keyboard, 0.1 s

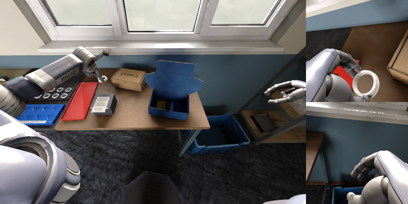R 519 359 327, -44 86 24, 34 -9 94, 29, tips 14 25 124, 24 69 126, 6 69 125, -10 40 66, -22 39 59. L -338 446 570, 11 99 10, 66 1 -75, 44, tips 14 -15 124, 24 -76 125, 6 -72 126, -10 -43 56, -22 -42 51. Base. Head 10 50. Camera 576, 0 77 64, 100 0 0

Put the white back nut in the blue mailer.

R> x1 L> d25 s10 e3 x15
